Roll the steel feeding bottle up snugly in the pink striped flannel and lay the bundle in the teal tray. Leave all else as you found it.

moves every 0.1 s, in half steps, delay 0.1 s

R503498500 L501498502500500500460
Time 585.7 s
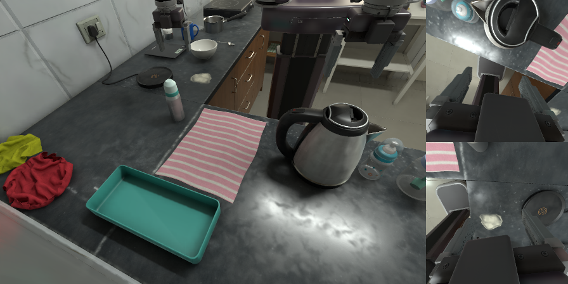C547 R462580443500600500402500519094e502465449 L579567361500600500402500519094e611462400

R507506483487502503500 L491500514500502500460
R513520457465504509500 L472504529500508500460
R515528442451506514500 L459508541500510500486
R513530441447508515500 L453508544500512500500
R508530442447510515500 L455506542500512500500
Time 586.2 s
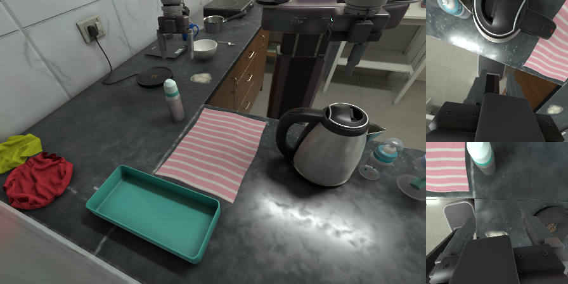C547 R464585433494597475403500522094e502467451 L572568368500600500403500524040e608462402

R507532444447508515500 L457506542500510503500
R504534446446508518500 L456508544500510503500
R501534449446510518500 L455508542501512502500
R495536454446510518500 L455508542500512500500
R493540458445508516500e485610519 L455508542500510500500e484504512
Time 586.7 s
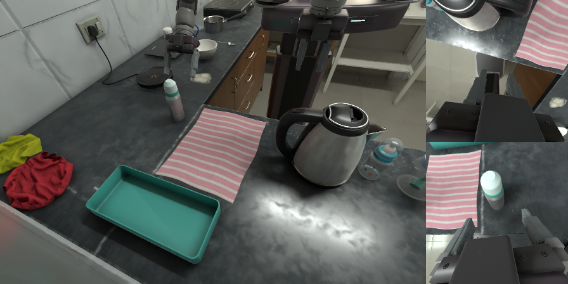C547 R465595419478573435405499531094e504486457 L559570379500600500406500534040e600464407

R495530473460506511500 L455508542501510502500
R499512490481504506500 L455506542501512502500
L468504530
L489502515500504500500
hold
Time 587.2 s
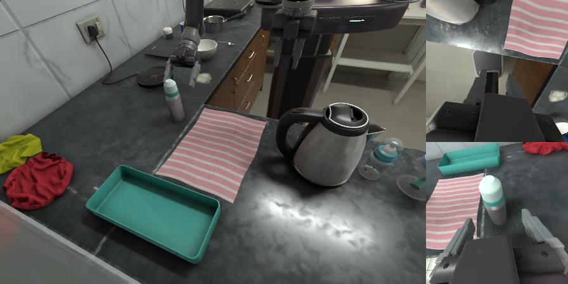C547 R463600414472555421406500534094e501502459 L548572389500600500409500542040e593467412

hold
hold
hold
L503498500
R504496502 L506496500
hold
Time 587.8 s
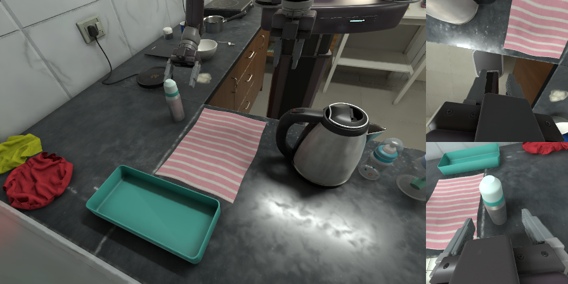C547 R463600414472555421406500534094e501502460 L548572389500600500410500543040e593468412

R503496500
hold
hold
R493516474
R485534447
R479542436
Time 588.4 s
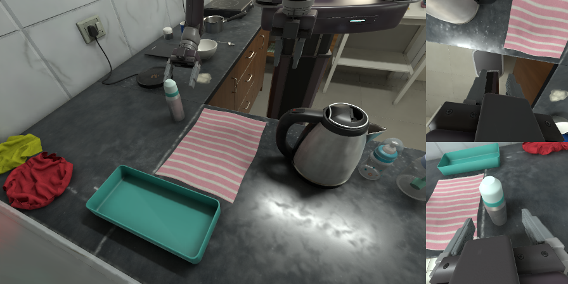C547 R463600414471555421406500534094e501503458 L549572389500600500410500543040e593467412

R480538441
R486528457
R493516474500502503460
R499506490500502503460
R503500497500500500460
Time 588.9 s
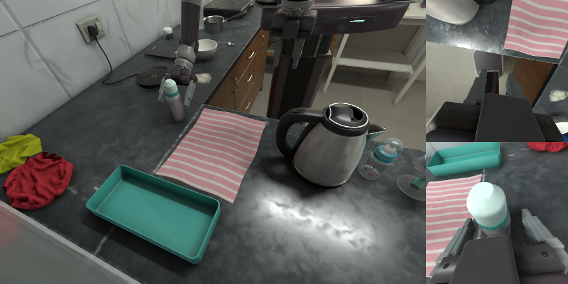C547 R458610399471555421406500534083e498513449 L548572388500600500410500543040e593467412

R503498500500500500460
R501498502500500500490
R501498502500500500490
R501494502500500500490
R503478500
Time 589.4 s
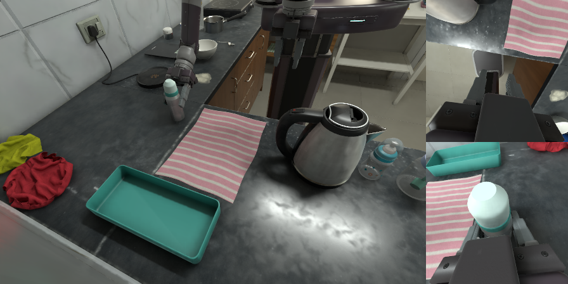C547 R458610399471555421406500535054e498513448 L549572389500600500410500543040e593467412

R506460498500502500500
R512454495504508489500
R516456491507516478500
R524464487511524470500
R531474484514528464500 L501504502
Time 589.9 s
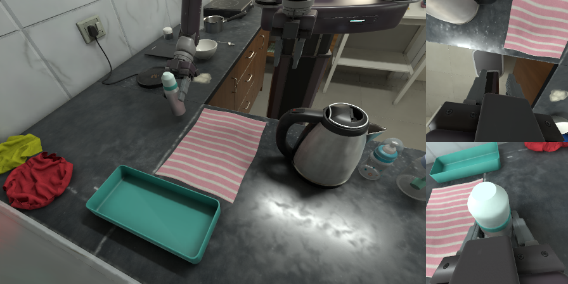C547 R459603398471558424408505539054e501503447 L548572389501600500410500543040e593467412

R535482480517530461500 L494526502
R537490478517530461500 L484550503
R541498477517530461500 L481562503
R541502477514532461500 L481564503
R543506476514530461500 L483564504
